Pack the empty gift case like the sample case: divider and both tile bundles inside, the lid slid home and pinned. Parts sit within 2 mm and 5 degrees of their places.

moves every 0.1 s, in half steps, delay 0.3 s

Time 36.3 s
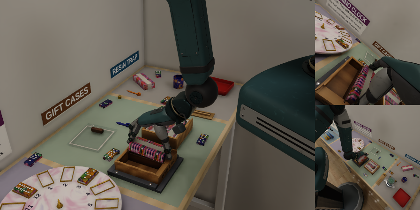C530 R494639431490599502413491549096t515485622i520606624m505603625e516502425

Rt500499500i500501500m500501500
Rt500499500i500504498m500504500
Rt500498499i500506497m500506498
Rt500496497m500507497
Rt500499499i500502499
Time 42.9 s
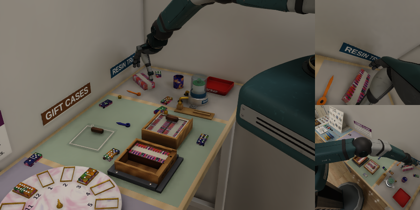C530 R486638552496600501453497588096t515480618i521614620m504615621e542538463

R498544504
R499532502t500504502i500494503m500494503
R500518500
Rt500504503i500495503m500495503
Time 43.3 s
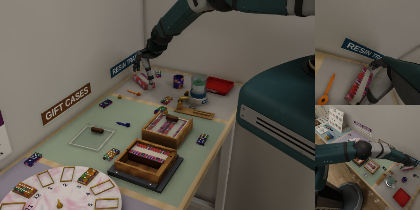C530 R486643552496600501453497588096t515480618i521614620m504615621e542543463

Rt500503502i500496502m500495502
Rt500504502i500496502m500495501
Rt500505502i499500500m500495501
Rt500501501
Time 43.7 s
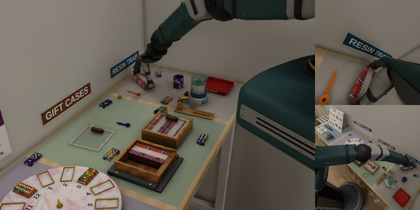C530 R486646552496600501453497588096t515484621i521609623m504608624e543549463

Rt500502501i500499501
R502500501499502502500t500504501i500497501
R504500502496514509500
R504500502492526518500
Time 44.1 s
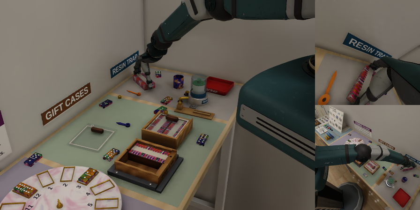C530 R486646552496600501453497588096t515484622i521608623m504605625e543549463

R504500502493520515500
R502500501498508505500
hold
hold
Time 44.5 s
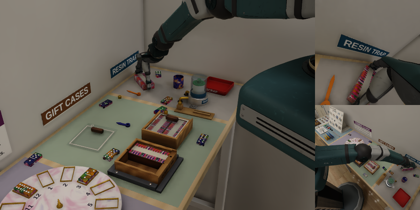C530 R486646552487599498465497594096t515486622i521607623m504605625e543548463

Rt500505502i500498501m501497501
Rt500509503i500495502m501495501
R500498500t501514503i499492502m500494501
R500496500
R500494500t500514503i499492502m500493500
R500484500i500492503m500492501
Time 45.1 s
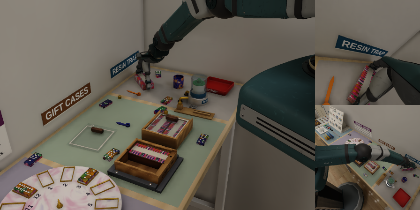C530 R486646552487599498466497594096t515486622i521607624m504605625e543548463

R500454500
R501422494
R500418465502498501500
R501434430502494501500
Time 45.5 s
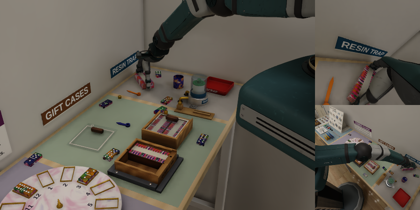C530 R486645552487599498466497594096t515487622i521606624m504605625e543546463

R501462402503490499500
R499488385503488499500
R500500379500488500500
R501500377500488500500
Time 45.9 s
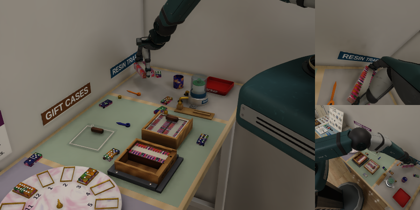C530 R486628542486599500463495593096t515487622i521607624m504604625e542517460

R500500379502486501500
R498502378502486501500
R499502377500484500500
R498502378502484501500m501494500
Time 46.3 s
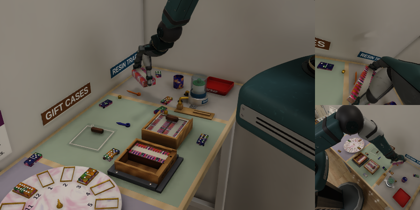C530 R487628517485599500455493589096t515487622i521607624m504604626e539503452

R498502378502482501500
R498500378502482501500
R498500378502480501500
R498500378502480501500
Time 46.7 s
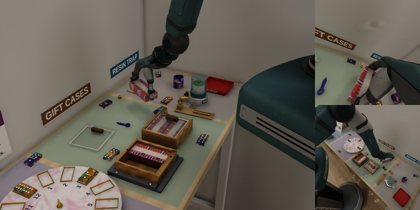C530 R487628491484599501445490583096t515487622i521607624m504604625e535496444

R498500378502478501500
R498502378502476501500
R498502378502476501500
R498500378500474500500
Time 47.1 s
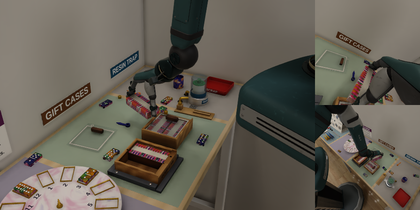C530 R488628465483599501433488574096t515487622i521607624m504604625e529492435

R498500378502472501500
R499504381501472503500
R498518398499476502500
R498530422499480502500
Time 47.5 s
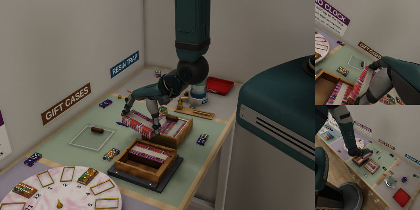C530 R488628439483599500420487559096t515487622i521607624m504604625e522492423

R498522455
R498508484500496500500
hold
hold
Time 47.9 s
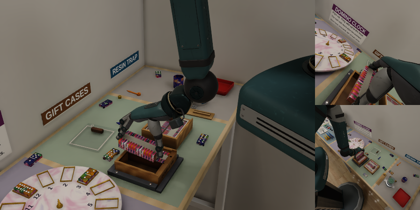C530 R488632420482598498412485545096t515487622i521607624m504604625e515497415

hold
hold
R500506500499502502500
R500516500498502504500
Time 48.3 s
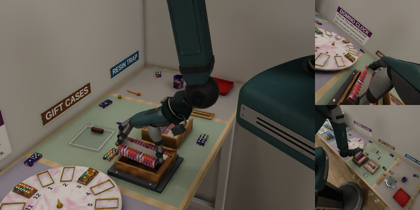C530 R488632419482598497412485544096t515487622i521607624m504604625e515498415

R500522500499502502500
R502522501
R501514498
R502506495498500499500
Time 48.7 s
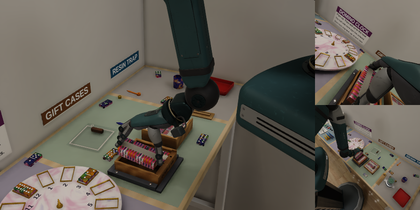C530 R488635419480598497412484545096t515487622i521607624m504604625e513501416

R500502496497500497500
R498504499496500494500
R497506501497500492500i498492502m501493501
R498504504497500492500
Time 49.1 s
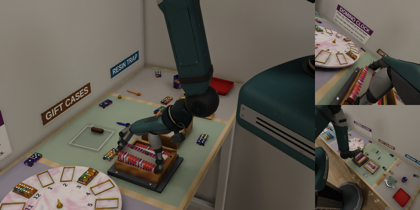C530 R488637419481598496412484546096t515487622i521607624m504604625e512504416

R499502502
hold
hold
hold
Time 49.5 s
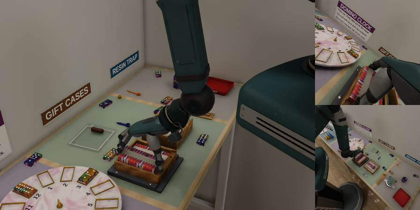C530 R488639419486599494412491546096t515487622i520606624m504604625e512502415

R502500501t501510503i500495502m501495501
Rt500503501i500498501m500498500
Rt500499500i500500499m500501500
Rt500497499i500502498m500503499
Rt500497499i500506496m500505498
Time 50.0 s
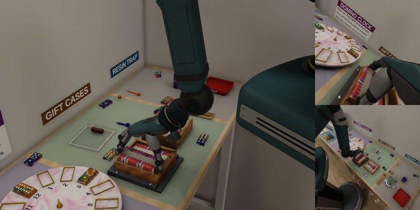C530 R488639419486599494412491546096t515487622i521607624m504605625e512502415

Rt500495497i500510495m500505497
Rt500497499i500504498m500503499
Rt500500499i501502499
Rt500502500
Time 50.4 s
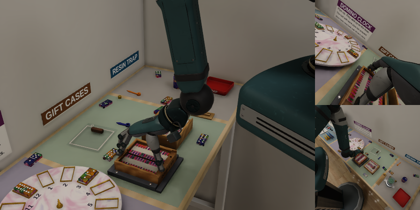C530 R488639419486599494412491546096t515482621i520608623m504609623e512502416

hold
R500496500
R500478500i500504498
R502460501
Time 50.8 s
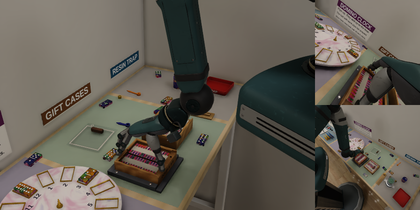C530 R488639419486599494412491546096t515483620i521606624m504611623e512502416

R502450501
R500452500
R500470500
hold
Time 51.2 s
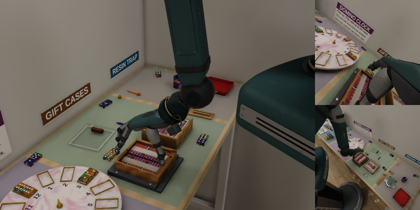C530 R488632419486599494412491546096t515483620i521606624m504611623e516495414

hold
R500500500
hold
Rt500501501i499503498m500493500
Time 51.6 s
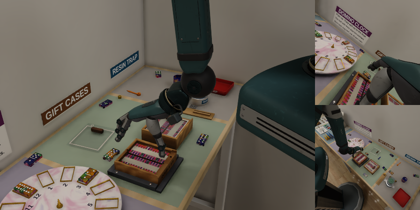C530 R488628419486599494412491546096t515483620i521606624m504611623e518491413

Rt500502502i497502499m500466496
Rt501504502i496500499m501443477
Rt501504502i496500500m502447459
Rt500503501m501469458
hold
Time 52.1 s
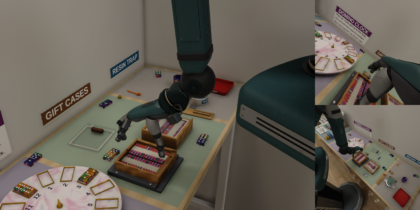C530 R488628419486599494412491546091t515484622i518605624m505575618e518491413

hold
Rm501499496
hold
hold
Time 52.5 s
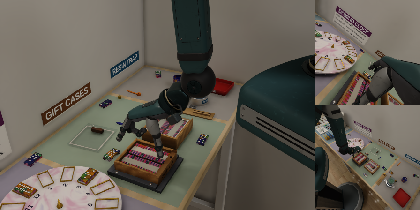C530 R488628419486599494412491546072t515487623i516606624m506544576e518491413

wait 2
R466504542507498494500t500511502i499490502
R434506582513496491500t500518502i499483502
R421508601516494490500t500516501i500485501
R423508601517490488500t500511500i500489500
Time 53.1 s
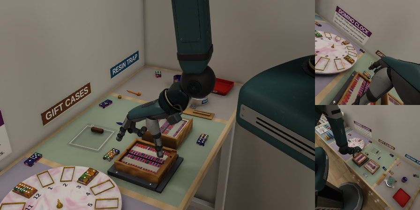C530 R485628422488599496411491545069t515490623i515603624m507544574e519491415

R424506600515490487500t500510500i500490500
R424506600514490489500t500505500i500497500
R424508600514488489500t500505500i500498500
R429514593514488489500i500498500
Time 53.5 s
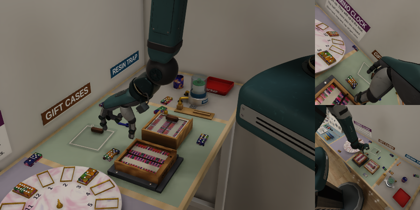C530 R469630444497600507408495539041t515508625i515585626m507544574e520494422

R447534573510490492500t501507499i501492499m500500498
R466550546507494494500t500501500i500499500m499500500
R484538521t500507499i500493499m500500499
R498514505t500498500i500502500m500500501
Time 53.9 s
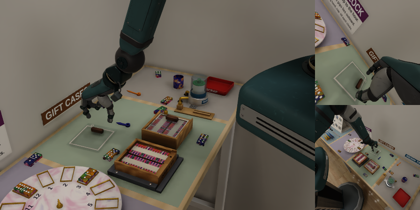C530 R454634463505599515405500530033t515514624i515580626m507544574e517505428

Rt500498500i500502500
R502498501502500501500
R500500500
R500504500
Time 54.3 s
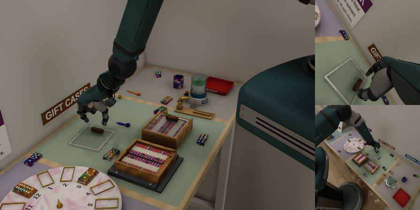C530 R452639466506598517404500529031t515515624i515579625m506544574e516510430

R500518500
R501534503
R501538503
R502530501
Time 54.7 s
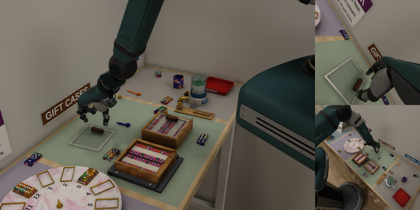C530 R452640466505598517404500529033t515514624i515580625m506544574e515510430

R500514500
R500504500
hold
Rt500505500i500495500
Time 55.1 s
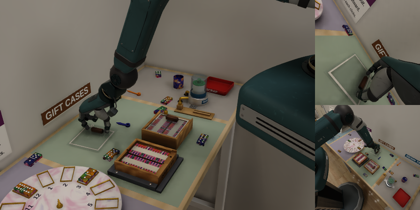C530 R452647467505598517404500529033t515514624i515580625m506544574e514517431

hold
Rt500505500
Rt500504500i500495500
Rt500504500i500495500
Rt500504500i500495500
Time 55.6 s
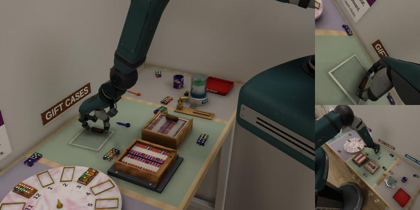C530 R452647467505598517404500529028t515517624i515577625m506544574e514517431

Rt501500500i500499500
Rt501504499i501495499m500500499
Rt501506499i501493499m500500497
hold
Rt501508499i501493499m500500497
Rt501509499i501492499m500500497
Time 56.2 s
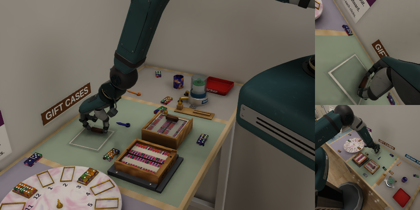C530 R452647467505598517404500529024t515519624i515573625m506544573e514517431

Rt501510499i501491499m500500497
R500502500498502499500t501511498i501490498m500500497
R501500503489516504500
R502500505478534510500m500500497
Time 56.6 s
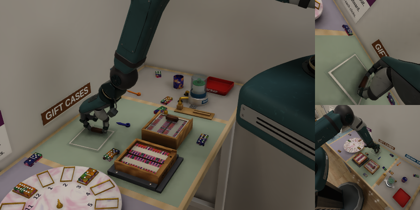C530 R452647467505598517404500529022t515520624i515571625m506544569e514517431

R502498505474542514500t501509499i501492499m500500497
R504498506474542514500t501506499i500495499
R504498506475542517500t501505499i500496499m500501499
R505500504476542520500m500501501
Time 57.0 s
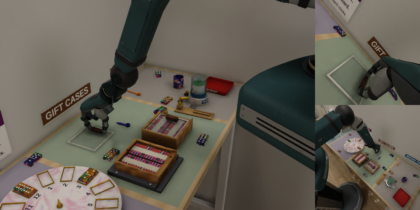C530 R452647467501600503412499548022t515521624i515571625m506544565e515517432

R507502503478542521500m500500502
R507502503479540523500
R505502502481540527500
R505502502480538530500
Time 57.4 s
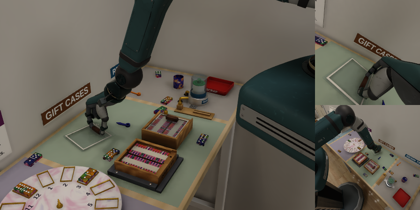C530 R452647467488599488429499571023t515521624i515572625m506545565e515517434

R508502501481536531500
R508502501484534535500i501494500
R509504500484532539500t500504500
R507506499485530542500i501494499
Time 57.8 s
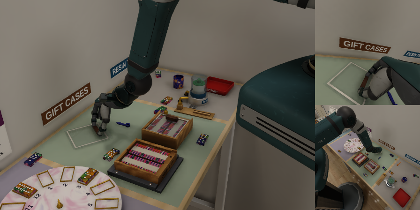C530 R453647467460590481456500590022t515521624i515572625m506544566e516519435

R507506499487526543500
R507506499490522542500i500496499
R504504500495512526500t500502500i500499500
R502502501500504511500t500499500i500501501
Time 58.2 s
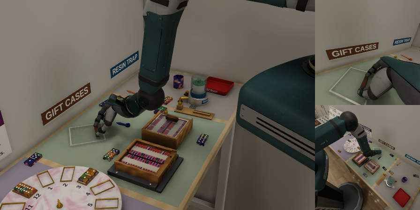C530 R453647467434574483475500597023t515520624i515571626m506544566e515524436

Rt500497500i500503501
R500500500500500500500t500495500i500505500
Rt500493500i500508499m500500504
Rt500497500i500505499m500500506
